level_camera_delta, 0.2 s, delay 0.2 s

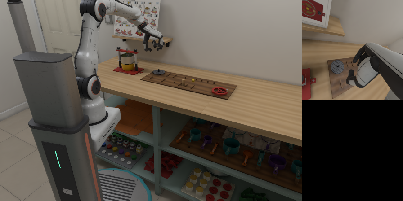R 8 449 1546, 1 100 0, 96 0 26, 18, tips 24 39 155, 24 95 157, 9 62 105, -14 57 94, -30 55 84. Base. Camera 1495, -1 48 88, 100 3 0

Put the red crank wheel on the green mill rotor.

R578513441500489500500t500500500i500500499m500500500r500500500l500500500 B500500500
